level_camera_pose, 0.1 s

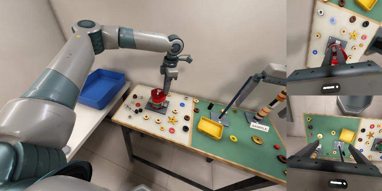R 455 326 283, 0 100 0, -90 0 44, 128. L 132 416 495, 0 100 0, 7 0 -100, 18. Base. Camera 1319, 0 68 74, 100 0 0
R614582321500600500410500544128 L533604374500600500507500400018 B500500500

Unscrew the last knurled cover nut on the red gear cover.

L533604374500600500565500424000
